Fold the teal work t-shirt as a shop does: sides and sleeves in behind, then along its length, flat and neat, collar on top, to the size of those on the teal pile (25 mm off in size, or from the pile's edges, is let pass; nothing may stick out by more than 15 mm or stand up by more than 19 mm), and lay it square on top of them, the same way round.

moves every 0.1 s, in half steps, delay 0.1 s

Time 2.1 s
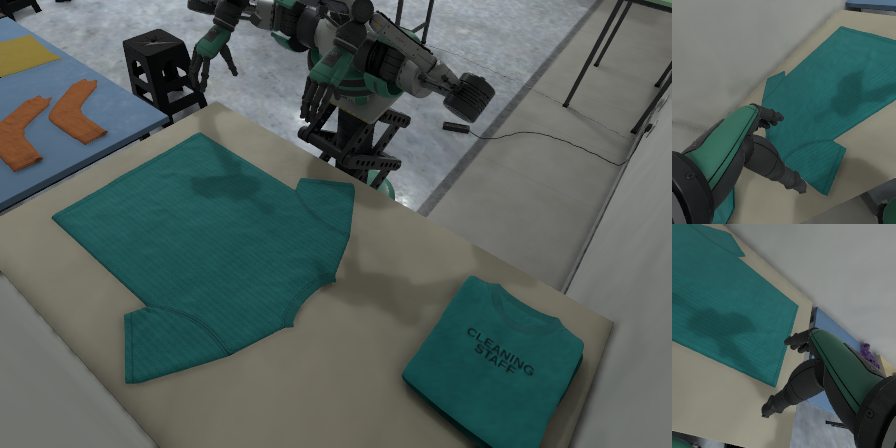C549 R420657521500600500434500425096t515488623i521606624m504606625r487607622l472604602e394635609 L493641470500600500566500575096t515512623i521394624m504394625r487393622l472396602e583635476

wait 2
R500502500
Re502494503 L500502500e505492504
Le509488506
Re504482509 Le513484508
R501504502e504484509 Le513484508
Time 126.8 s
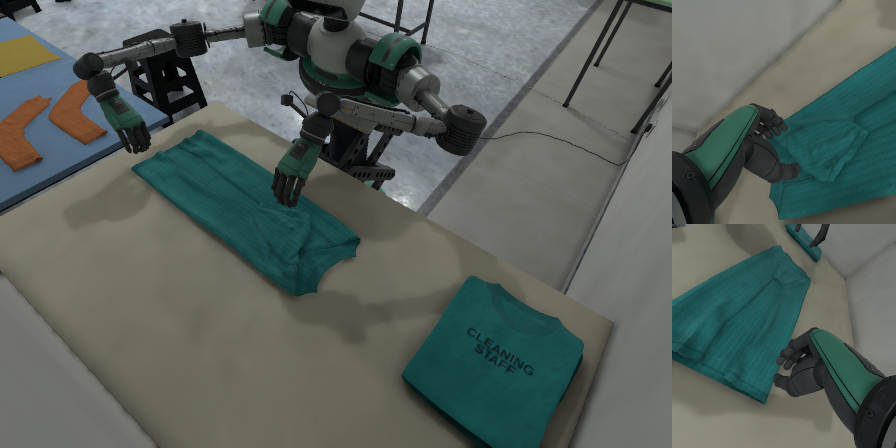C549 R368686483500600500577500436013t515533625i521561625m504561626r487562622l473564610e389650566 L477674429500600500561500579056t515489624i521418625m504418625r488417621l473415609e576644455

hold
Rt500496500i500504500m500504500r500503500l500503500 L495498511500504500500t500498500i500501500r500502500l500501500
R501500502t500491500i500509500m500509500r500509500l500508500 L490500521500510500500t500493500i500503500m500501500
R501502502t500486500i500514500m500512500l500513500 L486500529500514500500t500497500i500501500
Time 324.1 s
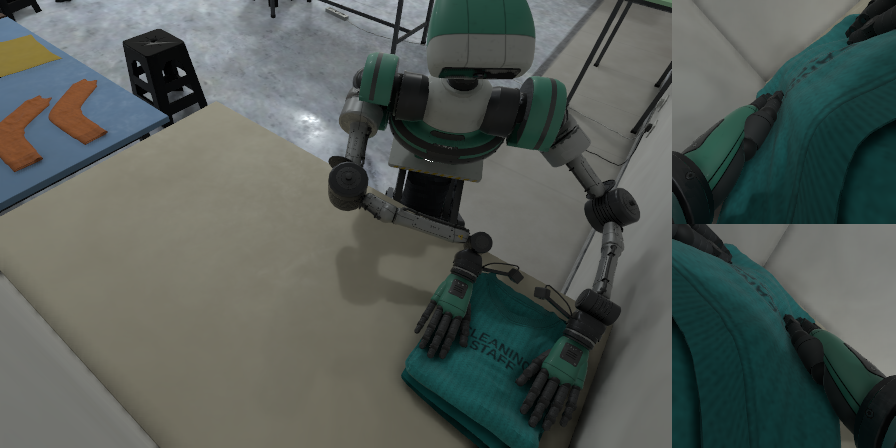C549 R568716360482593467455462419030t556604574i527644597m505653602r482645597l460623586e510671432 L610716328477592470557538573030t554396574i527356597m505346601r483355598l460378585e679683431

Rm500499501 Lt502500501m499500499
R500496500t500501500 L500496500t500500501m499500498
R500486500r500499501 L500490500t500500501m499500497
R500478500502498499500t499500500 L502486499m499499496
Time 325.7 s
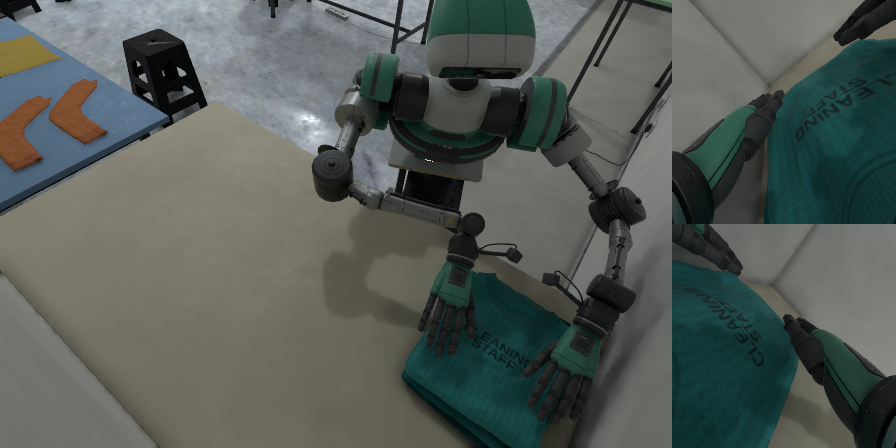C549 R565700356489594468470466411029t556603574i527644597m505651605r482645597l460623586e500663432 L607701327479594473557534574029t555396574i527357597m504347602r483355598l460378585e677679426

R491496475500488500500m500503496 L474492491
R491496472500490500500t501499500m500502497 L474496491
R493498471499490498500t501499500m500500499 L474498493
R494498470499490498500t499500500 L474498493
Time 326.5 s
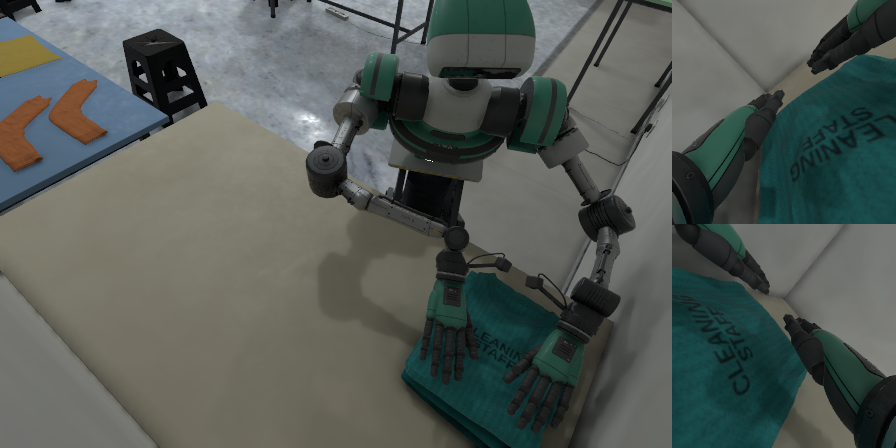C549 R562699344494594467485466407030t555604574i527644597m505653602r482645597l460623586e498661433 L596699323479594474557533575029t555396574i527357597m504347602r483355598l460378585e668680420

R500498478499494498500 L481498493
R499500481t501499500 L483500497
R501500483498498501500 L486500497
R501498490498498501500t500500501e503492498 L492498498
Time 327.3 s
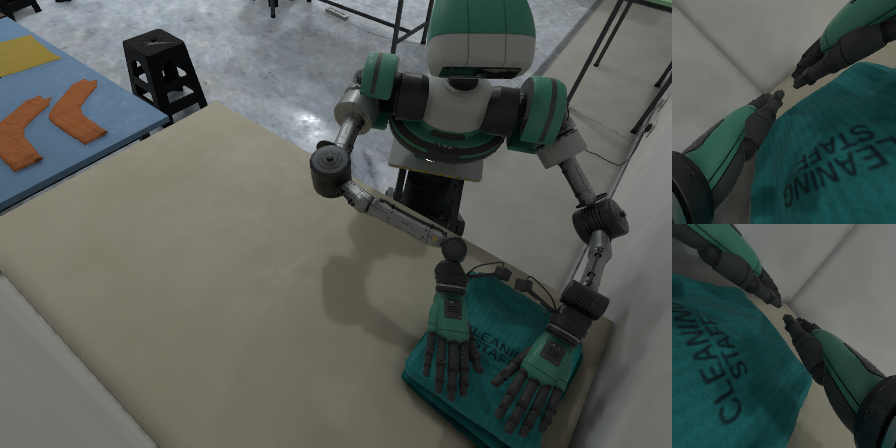C549 R562699338496594466489466407030t556604575i527644597m505653602r482645597l460623586e500660432 L591699321479594474557534575029t555396574i527357597m504347602r483355598l460378585e664680418

R500502500 L500502500
R500506500 L498506501
R500510500 L498510501497500499500
R498514501 L498512501
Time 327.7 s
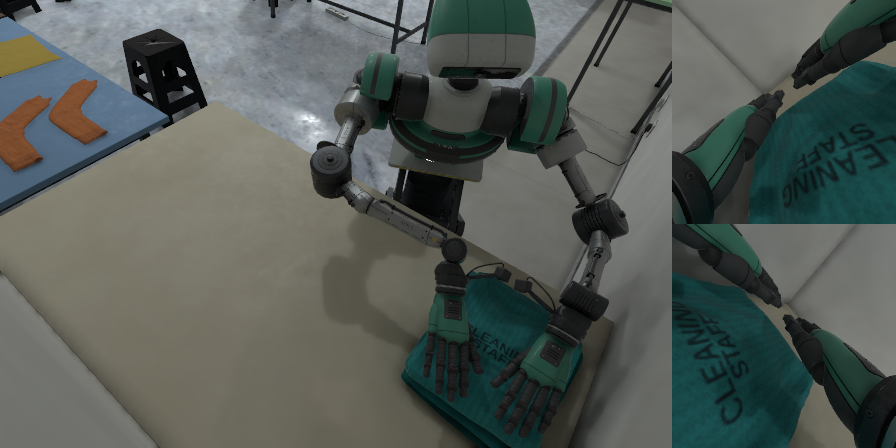C549 R562700338496594466489466407030t556604575i527644597m505653602r482645597l460623586e500660432 L591700321479594474557534575029t555396574i527357597m504347602r483355598l460378585e664680418

R498516501497500499500 L500516500498500501500
R499516498 L499518498
R499518498 L497518499498500501500
R500518500 L497518499e504502502
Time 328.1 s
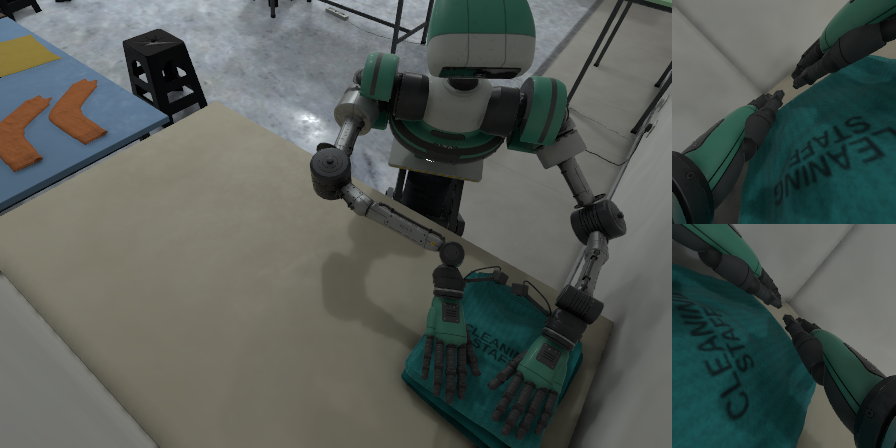C549 R562703338496594465489465407030t556604575i527644597m505653602r482645597l460623586e500662432 L591703321479594472557535574029t555396574i527357597m504347602r483355598l460378585e664682419

R500520500 L499520498498500501500
R500522500 L501520497
R500522500 L499522498
R498522501 L499522498
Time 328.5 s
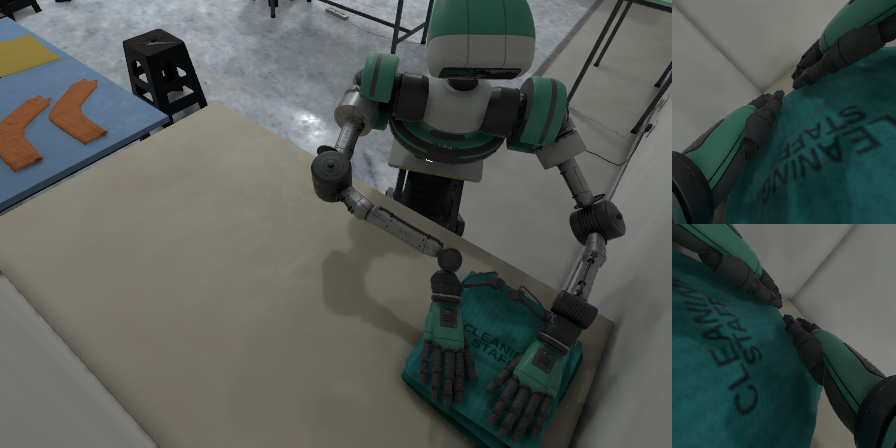C549 R562708337496594465489465407030t556604575i527644597m505653602r482645597l460623586e501665432 L590708321478593471557536574029t555396574i527357597m504347602r483355598l460378585e664683419

R498520501 L499520498
R499520498 L499520498
R499520498e503502501 L498520497
R500518500 L498518497
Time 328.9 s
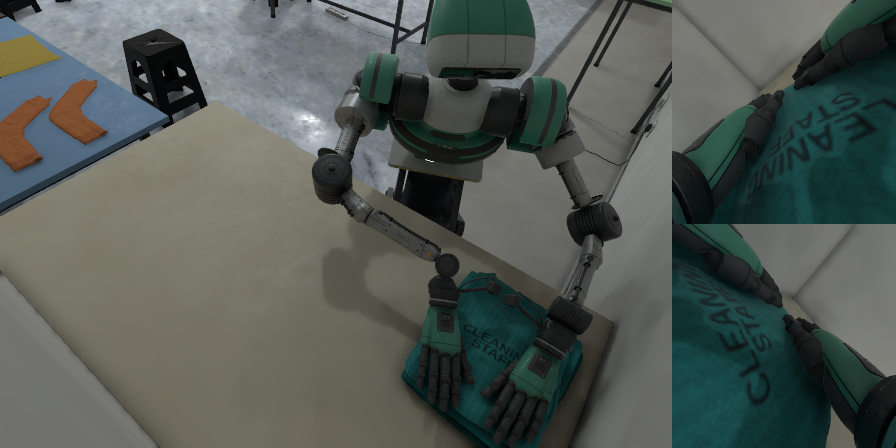C549 R562712337496594465489465407030t556604575i527644597m505653602r482645597l460623586e501667433 L590712320478593471557536574029t555396574i527357597m504347602r483355598l460378585e663684420

R500514500 L498514497
R500516500 L498516497
R499514498 L499514496t500500501
R497512499t500500499 L501512497i499500500
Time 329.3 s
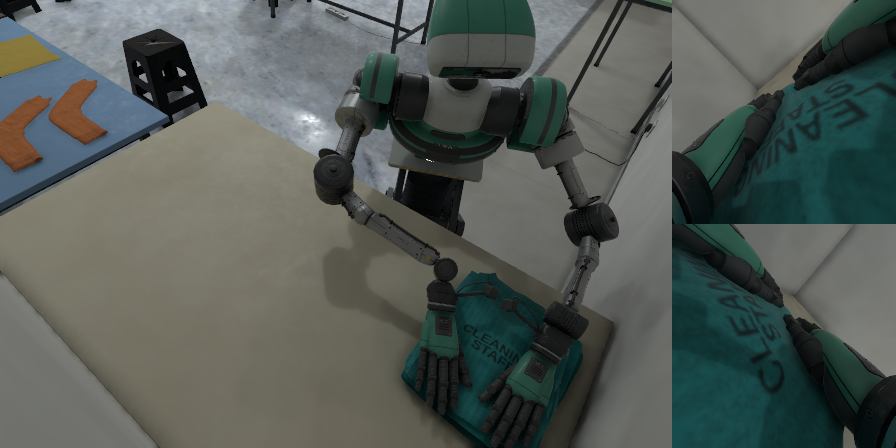C549 R562716337496594465489465407030t556604575i527644597m505653602r482645597l460623586e502668433 L589716319478593471557536574029t555396574i527357597m504347602r483355598l460377585e662685420

R498508501i500499500 L499508498
Lt501501501l500500501
Rt500500501
Ri500499501 Lt500500501
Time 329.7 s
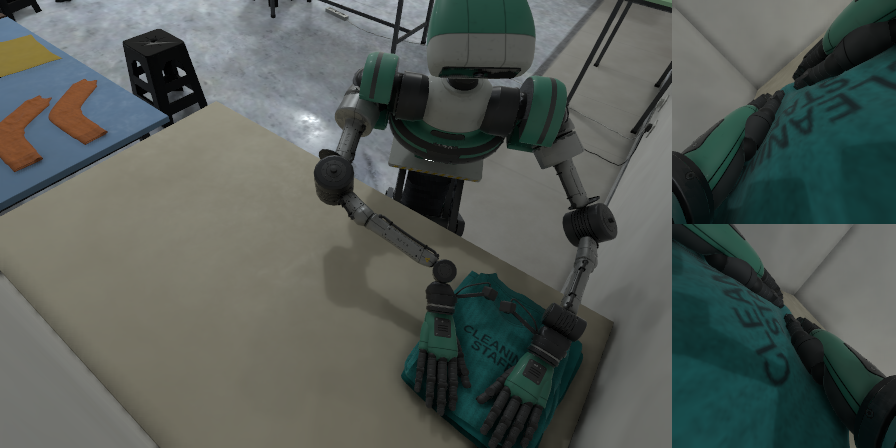C549 R562717337496593465489464407029t555604573i527644596m505653602r482645597l460623586e502668433 L589717319478593471557537573029t556396574i527356597m504347602r483355598l460377584e661686420

L502504499
Rt500499501 Lt501500500r499500500
Rt501499501i499499502 Lt498500500
Rt500499501 Lt499500500
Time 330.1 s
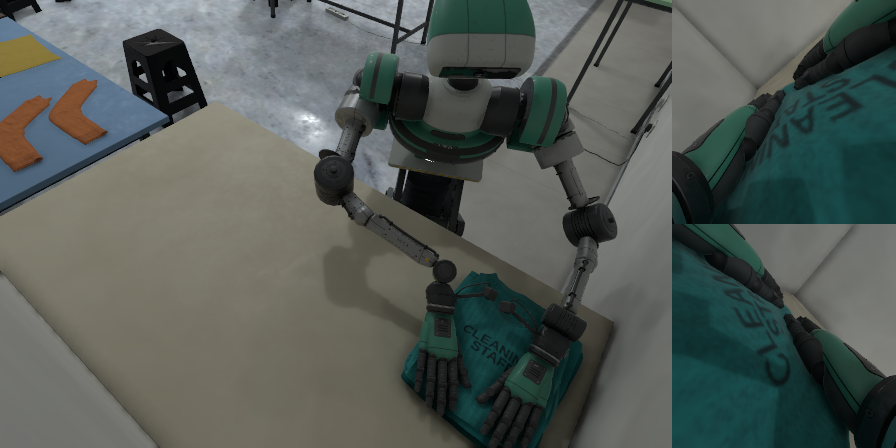C549 R562717337496593465489465407029t555604574i527644596m505653602r482645597l460623586e502668433 L589717319478593471557537573030t557397575i527356597m504347602r482355597l460377585e661686420

Lt497499500l499501501
Rt499499502i500498502 Lt498499500
Lt498499500m501499499
Lt500501500
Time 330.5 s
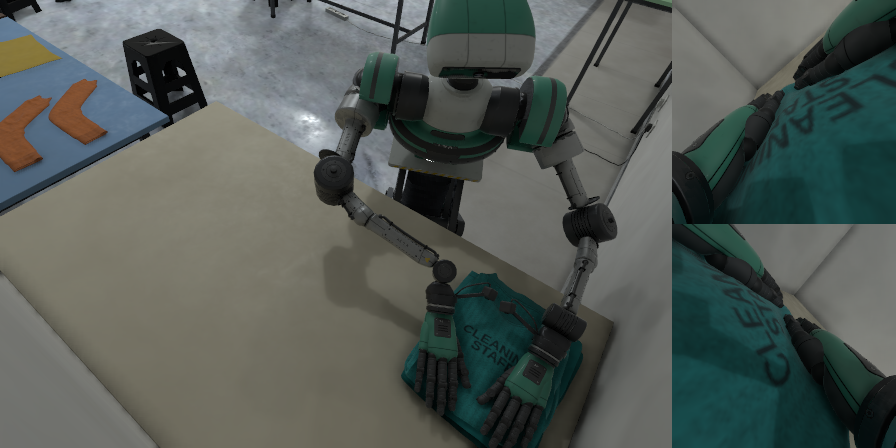C549 R562717337496593465489465407030t555604575i527643597m505653602r482645597l460623586e502668433 L589717319478593471557537573029t555396574i526356597m504347602r482355597l460377585e661686420

Lt501501500
Lr501500500
Lt502501500
Rt501500500 Lt501500500i501500500m499501501l500501500
Ri499500500
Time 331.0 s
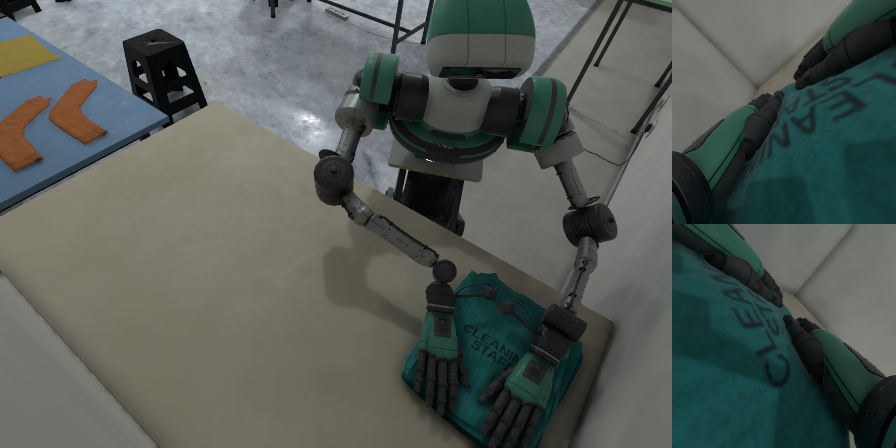C549 R562717337496593465489464407030t555603575i527643597m505653602r482645597l460623586e502668433 L589717319478593471557537573030t555396574i527356597m505346601r483355597l460377585e661686420

hold
Rt499500500 Lt501500500
Rt500500499
Rt499500500i500500501 Lt501501501i500501501
Ll500500501
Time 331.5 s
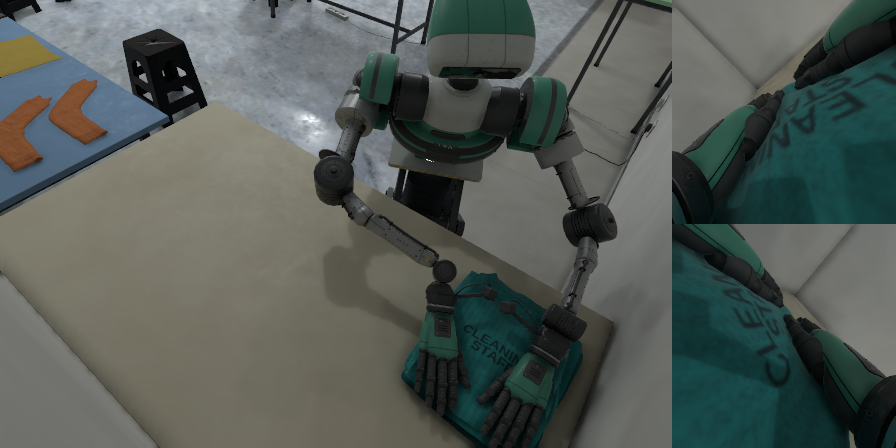C549 R562717337496593465489464407029t555604574i526643597m505653602r482645597l460623586e502668433 L589717319478593471557537573029t556396574i527356596m504347602r483355597l460378585e661686420

Rt500500501i501499501 Li499500501
Ri501500500l500500499 L500502500
R499498498i501501498 L500498500t501500500
R499496498i500501498 L500494500
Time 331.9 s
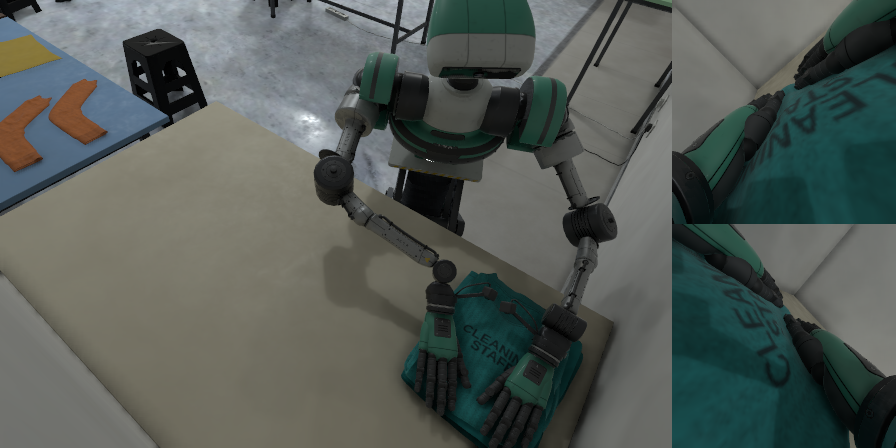C549 R562717337496593465489464407029t556604574i527643598m505653602r482645597l460623586e502668433 L589717319478593471557537573030t556396575i527356597m504347602r483355597l460377585e661686420

R500492500t501499500i500502497l500499500 L500492500i500501500
R500488500i500501497 L500488500
R500484500t500499500i500501497l500503495 L500484500t501500500
R500480500i500501497l499504495 L500480500
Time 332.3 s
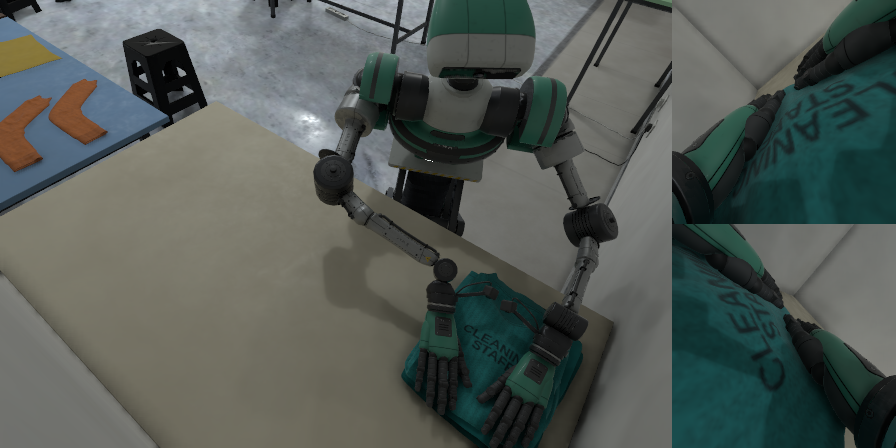C549 R562716337496594465489465407029t556604574i527643598m505653602r482645597l461620589e502668433 L589716319478593471557536574029t557396575i526357598m504347602r483355597l460377585e661685419

R500476500t500501500 L500476500502498499500
R500474500t499501500 L500474500l500500499
R500472500t500501500i500502497l500499501 L500472500t498499500
R499470503l500502497e495480496 L500470500t499500500
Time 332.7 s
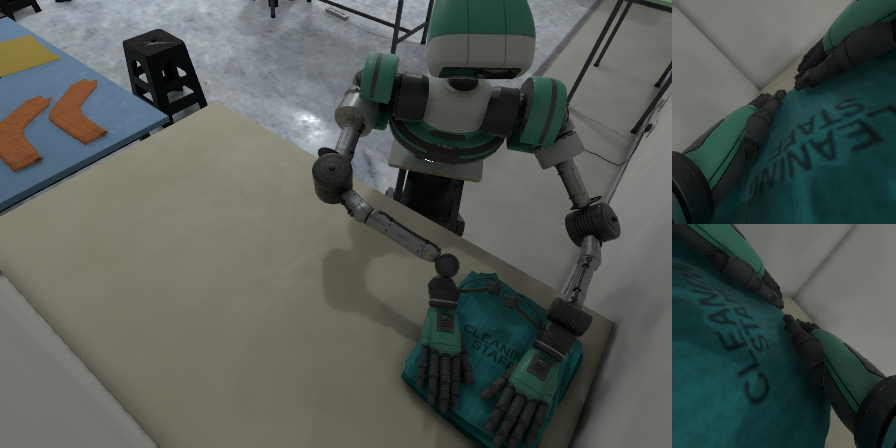C549 R562711337496594465489465407029t556604574i526642599m505653602r482645597l460621588e501666433 L589711319479594472557535574030t558397574i526357597m504347602r483355597l460378586e662684419

R501466504501500502500 L502464503
R500460507 L504460507502500499500t499500500
R502454518502502499500 L509456513503500498500
R503450527502504499500 L512450518
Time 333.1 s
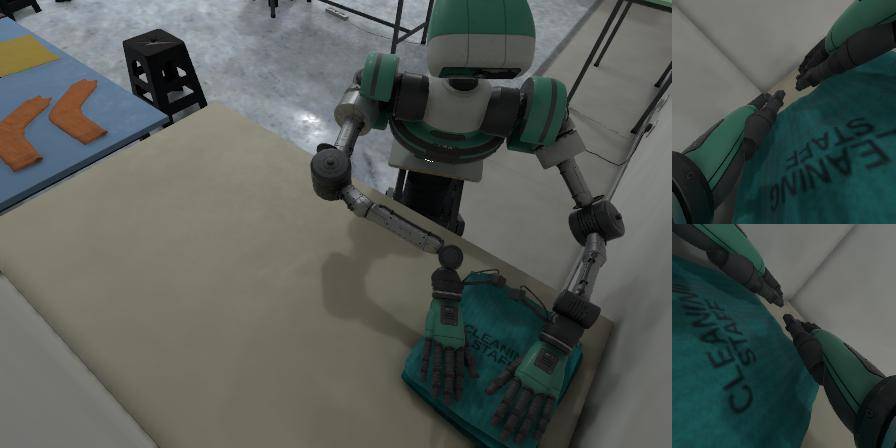C549 R562704338495594465489465407028t556604574i526641600m505653602r482645597l461621588e500662432 L590703319479594472557535575029t556397574i526357597m504347602r483355597l460378585e663681418

R506446537504504499500 L518446524503500498500
R507442543504504499500e487472502 L523446528505500497500
R507444546504504499500e488472501 L526446531505502497500
R508448545504506499500e493474500 L524448532505502497500
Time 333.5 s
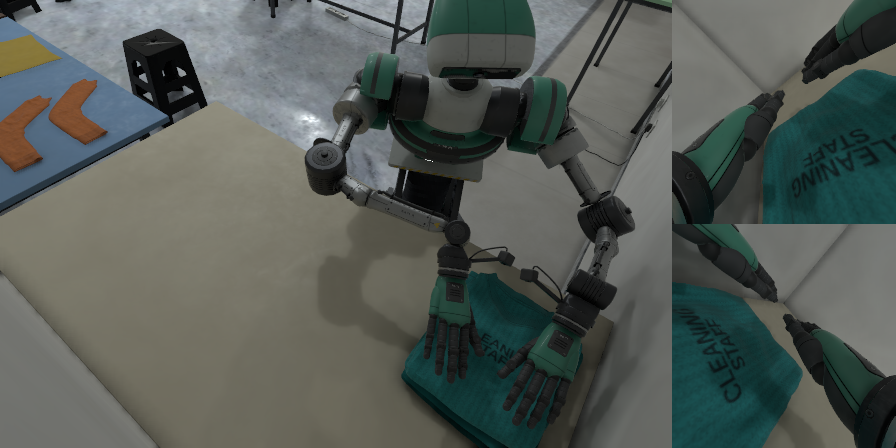C549 R563692345495594467486467407028t556604574i526641600m505653602r482645597l461621588e497658432 L594692324481595474557532576029t556396574i526357597m504347602r483355597l460378585e667677418

R507450546507506500500 L525452534505500497500
R508448548507506500500 L525454534505500497500
R508452552506506498500 L526458535505500497500
R510452554506506498500 L527456537505500497500
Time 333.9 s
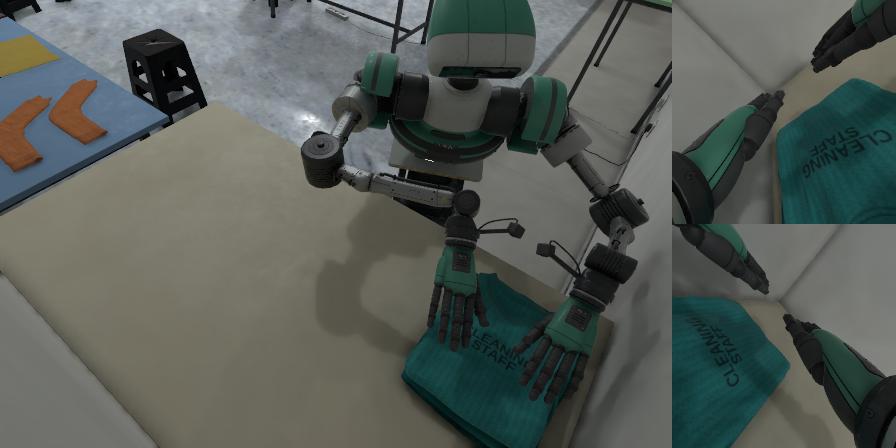C549 R564681355494596471482471406028t556604574i526641600m505653602r482645597l461621588e495652433 L599682332483596478558528576029t556396574i526357597m504347602r483355597l460378585e673673420

R508454555506506498500 L528458539505500497500
R511456555507506500500e501476497 L531460539505500497500
R511458555507506500500e505474497 L531464539507500496500e529474514
R511462553506506498500e508480497 L528468539507500496500
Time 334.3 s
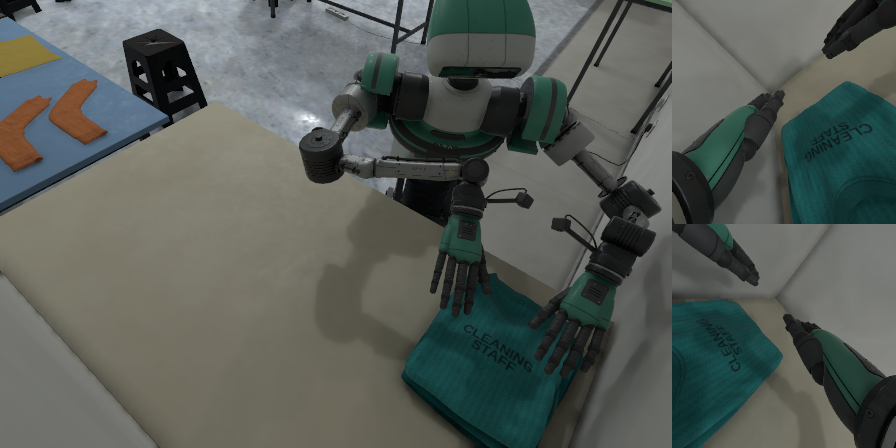C549 R566671367494597475478475406028t556604574i526641600m505653602r482645597l461621588e495648432 L605673340485597480559525577029t556396574i526357597m504347602r483355597l460377585e679669423

R512464550506504498500e508480497 L527470537505500497500
R512470547506504498500e508472497 L526476535505500497500
R512472543506504498500e504462499 L526478531505500497500
R511474541506504498500e504456502 L524478529503500498500
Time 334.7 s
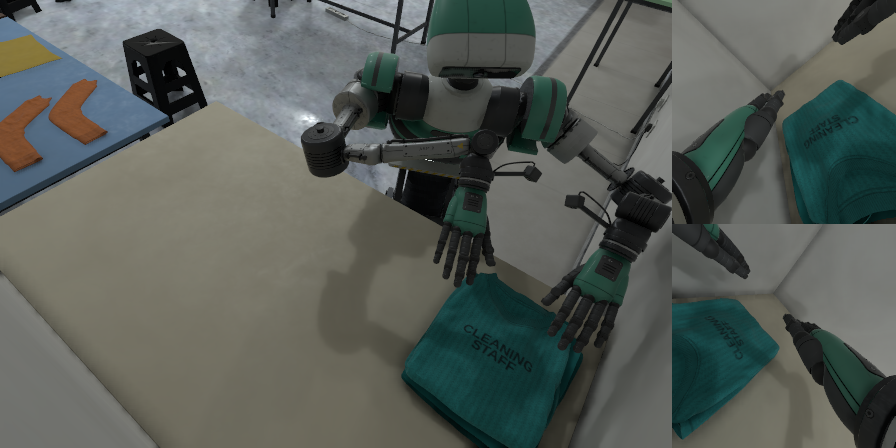C549 R568664379494598479474479406028t556604574i526641600m505653602r482645597l461621588e496643432 L611667349488598484559520578029t556396574i526357597m504347602r483355597l460378585e685664426

R512478540504504499500e507454503 L523482530503502498500
R513478537504504499500e508454504 L522484529503502498500
R512480535504504499500e506458506 L521486527503500498500
R510482532e506456508 L519486525503500498500
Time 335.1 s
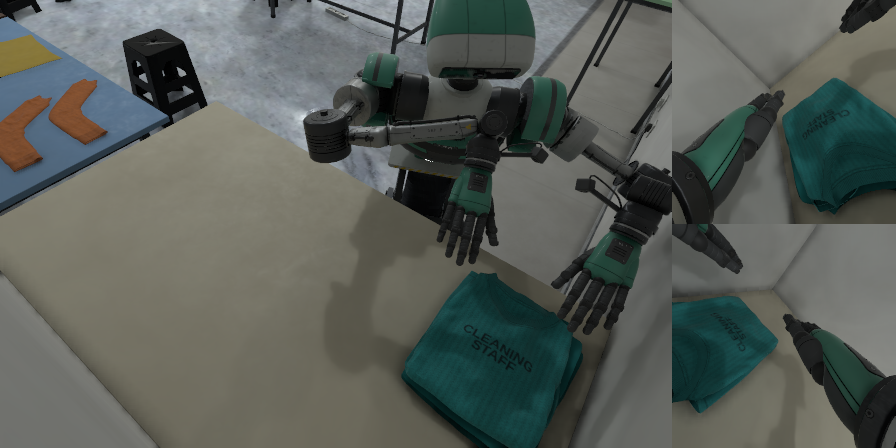C549 R570659387494598483471482406028t556604574i526641600m505653602r482645597l461621588e497634433 L616663355490599486560517578029t556396574i526357597m504347602r483355597l460378585e689661430

R510486529504502499500e504458509 L517490522503500498500
R509486525503502498500e507460510 L516490520503500498500
R508488523502502499500e506468508 L515492519
R508490523502502499500e508472509 L514494517502500499500
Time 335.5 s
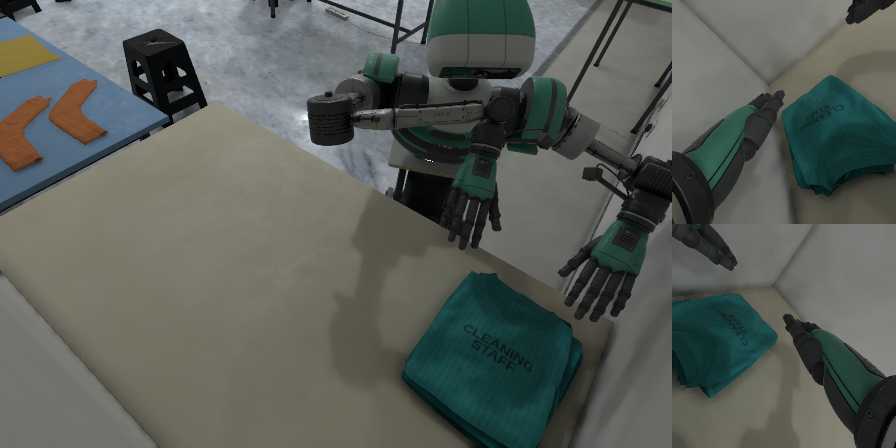C549 R572656394495599485469484406028t556604574i526641600m505653602r482645597l461621588e498625435 L620660360491599488560515579029t556396574i526357597m504347602r483355597l460377585e693659434

R508490519502502499500e509476506 L513496516502500499500
R506492516502502499500e504480507 L509496513
L506496508502500499500
R501502504
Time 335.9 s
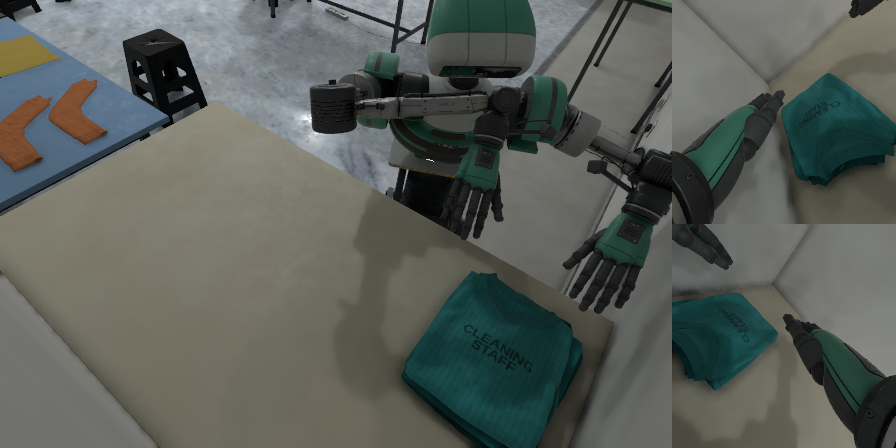C549 R574654398495599486467485407028t556604574i526641600m505653602r482645597l461621588e500619436 L623659363492599489560514579029t556396574i526357597m504347602r483355597l460377585e695656438

R500498500
hold
hold
Lt510507504i499504505m500502502
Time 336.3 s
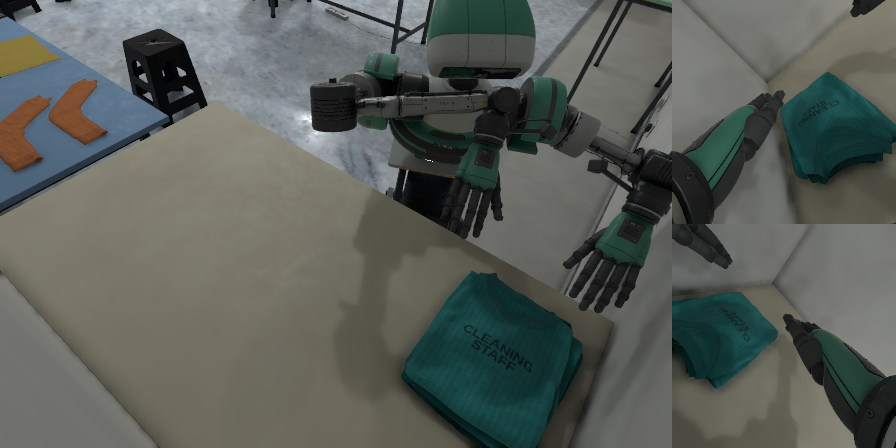C549 R574654398495599487467486407028t556604574i526641600m505653602r482645597l461621588e500619436 L623659364492599490560513579029t556396574i526357597m504347602r483355597l460377585e695656437

Lt522532520i497515515m500512510r501506506l501501502
Lt514562539i496525522m500527518r502512511l503503505
Lt481586545i496532522m500535519r504528520l507509511
Lt442587531m500528512r504527518l510517515
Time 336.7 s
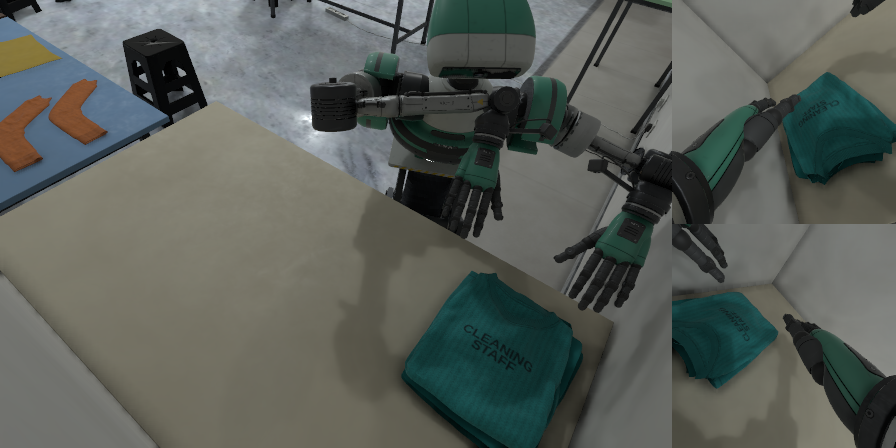C549 R574654399495599487467486407028t556604574i526641600m505653602r482645597l461621588e500619436 L623659364492599490560513579044t576424593i524370610m504360613r484361603l461378586e695656437

Lt449557514m500519506r503523512l508512511
Lt465530499m500511502r501513505l504506505
Lt486511497l502503502
Lt493503499i500501500m500506500r500505501l501504503
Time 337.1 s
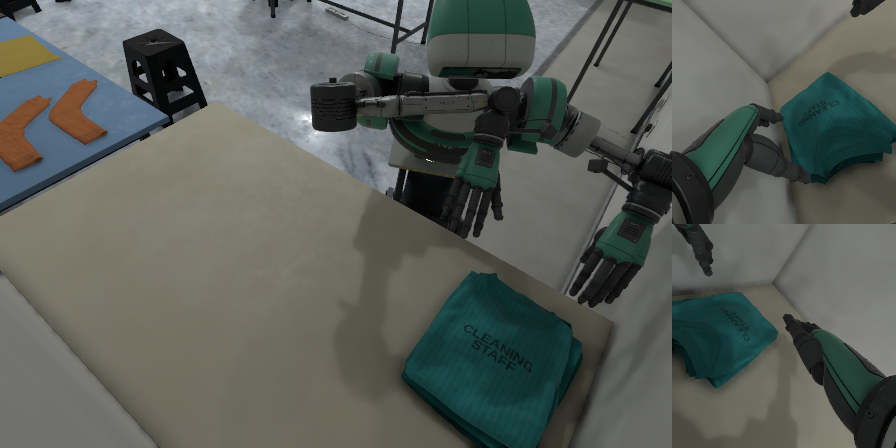C549 R574654399495599487467486407028t556604574i526641600m505653602r482645597l461621588e500619436 L623659364492599490560513579096t522507625i521395625m504390625r488390621l471393600e695656437

L504504502497498502500
L508512504495498503500t499497501i500502501r500503500
L511516505492498503500t500495501i500498499m499500500r500504500l501502501
L512516504491498504500t500490502i499500500m500501500r500505500l501504502
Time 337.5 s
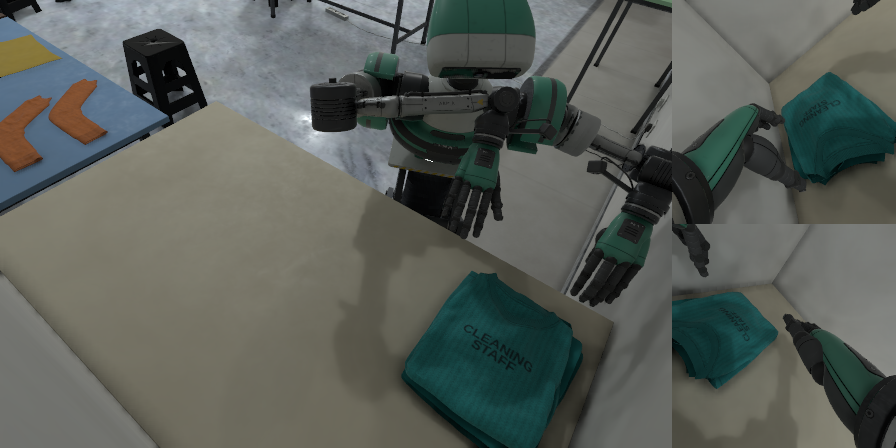C549 R574654399495599487467486407028t556604574i526641600m505653602r482645597l461621588e500619436 L624660364491599488559515579096t515510624i521400626m504396625r488395622l472397603e697655441

L512520504492496506500t500497500i500502500m500505500r500503500
L513522506492496506500t500495501i500504501m500503500r500505500l500504502
L513524506491496504500t500486502i500509502m500505501l500502501
L513526506489496505500t500498499i500502499m500504500r500504500l500501500
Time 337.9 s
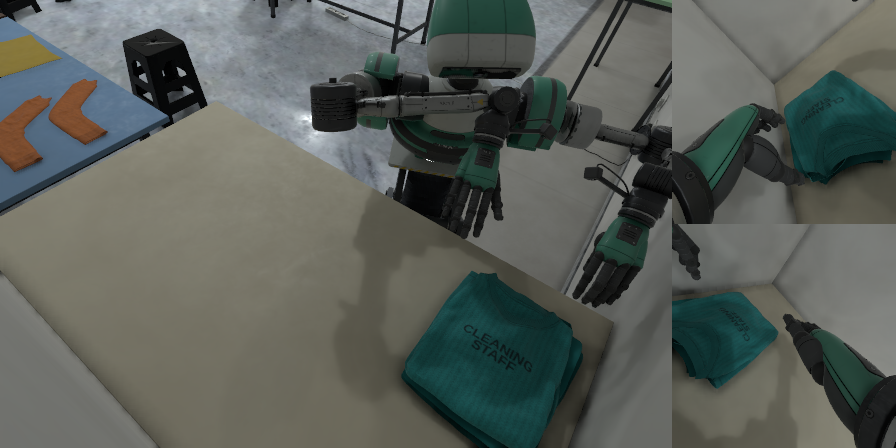C549 R574654399495599487467486407028t556604574i526641600m505653602r482645597l461621588e500619436 L627665365488598481557522579088t515503625i521401626m504399625r488400622l472401605e702646452

L515528504488496508500i500501499m500505500r500503500l500501501
L517528503488496508500t500506498m500504499r500504500l500500501
L516528502487494506500t500500499i500503500m500505500r500504500l500504502
L516528502487494506500t500496500i500504500m500505500r500505500l500503501
